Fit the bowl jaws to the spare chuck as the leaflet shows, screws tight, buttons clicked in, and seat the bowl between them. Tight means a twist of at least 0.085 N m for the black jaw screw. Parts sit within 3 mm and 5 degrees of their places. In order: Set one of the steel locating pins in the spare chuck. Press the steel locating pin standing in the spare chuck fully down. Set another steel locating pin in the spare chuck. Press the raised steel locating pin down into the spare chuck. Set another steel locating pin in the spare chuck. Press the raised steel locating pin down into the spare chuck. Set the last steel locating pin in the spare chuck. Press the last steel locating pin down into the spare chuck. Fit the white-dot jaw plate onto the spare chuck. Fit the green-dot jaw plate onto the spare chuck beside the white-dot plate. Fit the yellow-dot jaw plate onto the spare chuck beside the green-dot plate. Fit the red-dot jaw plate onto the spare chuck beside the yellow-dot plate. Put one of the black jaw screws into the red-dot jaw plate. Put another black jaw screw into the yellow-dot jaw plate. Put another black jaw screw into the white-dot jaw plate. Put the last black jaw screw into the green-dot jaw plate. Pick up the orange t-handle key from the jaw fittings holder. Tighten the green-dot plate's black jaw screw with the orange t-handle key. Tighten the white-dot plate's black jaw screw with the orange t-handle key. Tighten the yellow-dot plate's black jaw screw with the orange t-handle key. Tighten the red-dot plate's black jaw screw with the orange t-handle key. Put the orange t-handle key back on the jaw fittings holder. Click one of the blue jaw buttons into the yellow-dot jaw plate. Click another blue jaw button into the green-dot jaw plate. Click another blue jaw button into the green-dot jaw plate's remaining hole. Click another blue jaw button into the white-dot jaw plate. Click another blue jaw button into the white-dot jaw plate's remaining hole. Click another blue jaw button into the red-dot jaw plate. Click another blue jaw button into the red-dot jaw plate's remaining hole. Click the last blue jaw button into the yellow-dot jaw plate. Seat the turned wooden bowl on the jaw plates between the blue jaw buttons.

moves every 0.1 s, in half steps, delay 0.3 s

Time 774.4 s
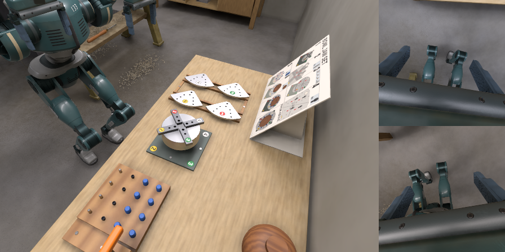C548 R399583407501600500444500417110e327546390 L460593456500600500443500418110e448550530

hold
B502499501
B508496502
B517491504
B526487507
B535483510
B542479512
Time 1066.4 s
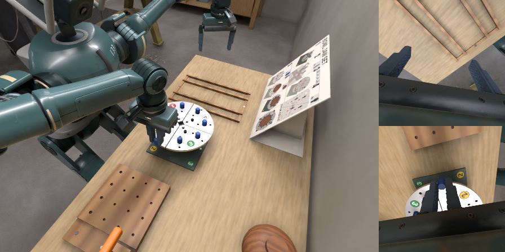C548 R482621346501600500408501540014e426559293 L530608449500600500401500485106e490572509

R494518567
R496528540
R499528515
R500520502
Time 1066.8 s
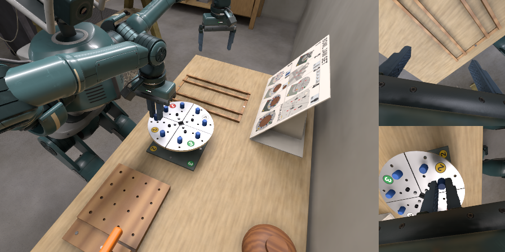C548 R480619366501600500408501540014e434552305 L531608449500600500401500485106e490572509

R500510500
hold
hold
R500500498
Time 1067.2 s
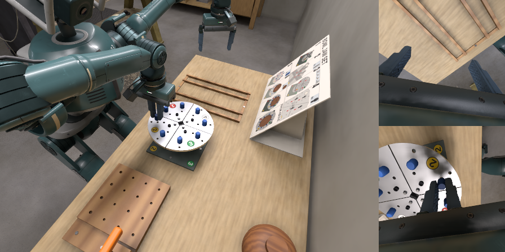C548 R480623369501600501408500540014e438553308 L531608449500600500401500485106e490572509

R500502498
R502508498
R502512498
R500512500
R500514500
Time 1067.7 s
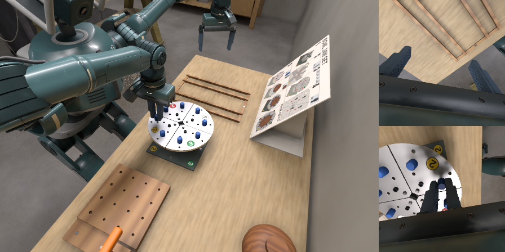C548 R480624369501600500408500540014e438553307 L531608449500600500401500485106e490572509

R500518500
R500520500
R500524500
R500528500
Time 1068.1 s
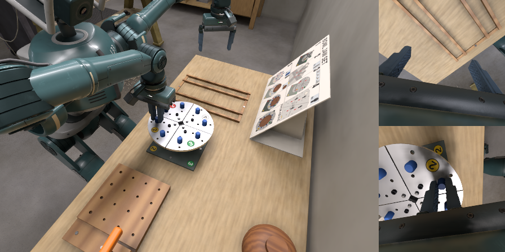C548 R480627369501600501408501540014e438554307 L531608449500600500401500485106e490572509

hold
R500518498
R500504498
R498498498
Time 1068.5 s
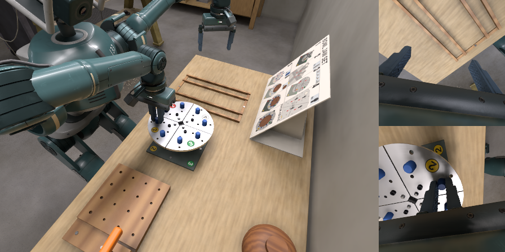C548 R480627369502600501408501540015e439554307 L530608449500600500401500485106e490572509

hold
hold
hold
hold
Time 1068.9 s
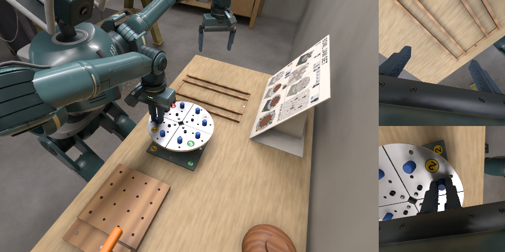C548 R480628369501600501408501540014e439555307 L531608449500600500401500485106e490572509

R500498498500500502536
hold
hold
R500498500
hold
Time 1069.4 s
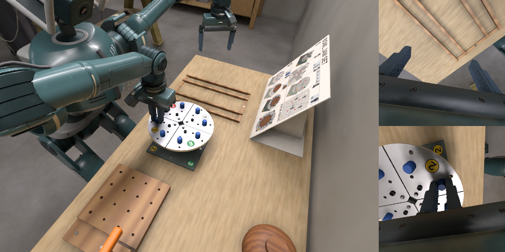C548 R480627369501600501408500540019e439555307 L531608449500600500401500485106e490572509

hold
hold
hold
R500490500
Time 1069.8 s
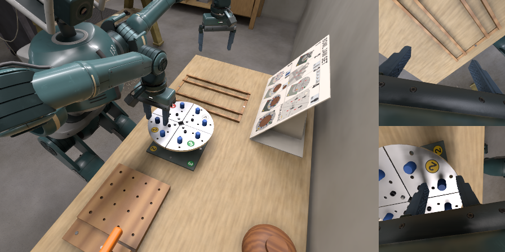C548 R480627369500600501408500540050e439555307 L531608449500600500401500485106e490572509

R500472500
R507462492496488501500e491486506
R515464476487466505500
R533476454481450506500
R553486432480448504500
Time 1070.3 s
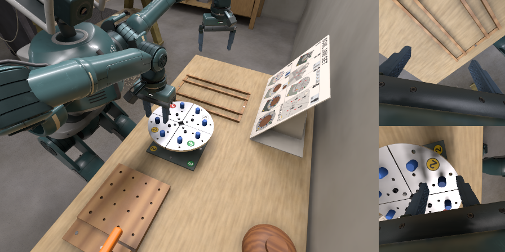C548 R480623369500600501408500540050e438554307 L531608449500600500401500485106e490572509

R566492416482452502500
R571496411484458501500e510520490
R573500411484462501500e509518492
R573502413485466499500e508520490
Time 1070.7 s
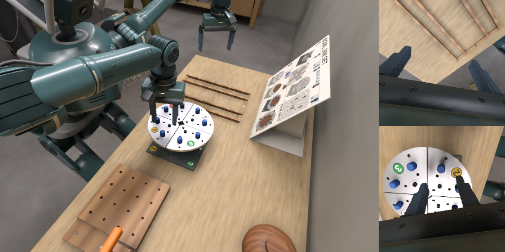C548 R488619358500599488400500507050e440555307 L531608449500600500401500485106e490572509

R573504413487468497500e510522490
R573504413489468496500e510522490
R573506413489470496500e512522491
R574506415489470496500e513522495
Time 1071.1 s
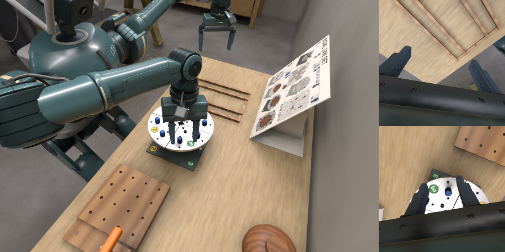C548 R504619340504598478402500481050e442559305 L531608449500600500401500485106e490572509

R576506414489470494500
R576506414489470494500
R576506416491470494500
R576508416490468492500
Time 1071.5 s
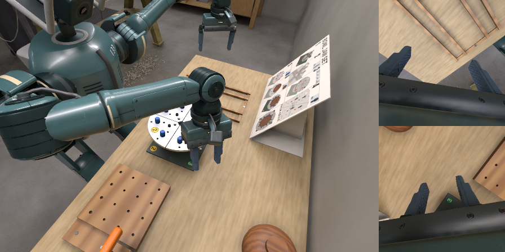C548 R519620322511595472408499460050e444564303 L531608449500600500401500485106e490572509

R576508416490466490500
R577510418490464490500
R579512420489458488500
R579516422486452484500
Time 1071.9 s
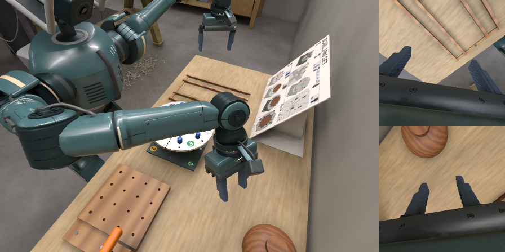C548 R535621304522593469419500441050e448570303 L531608449500600500401500485106e490572509

R570520434488448482500
R552524456490448482500
R532522477493458485500
R515518493496478491500
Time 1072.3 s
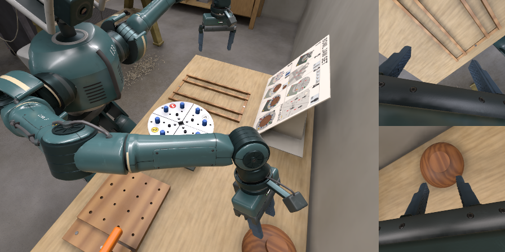C548 R550624287539588471441500420050e453579304 L531608449500600500401500485106e490572509

R506512501
hold
hold
hold
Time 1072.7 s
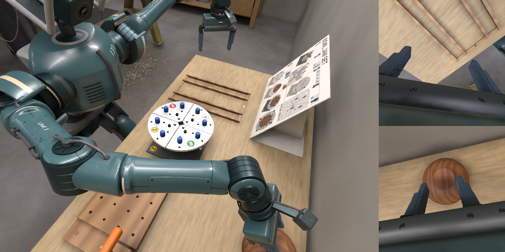C548 R556628283552583478461500408050e452585300 L531608449500600500401500485106e490572509

R500498502500500500516
hold
hold
hold
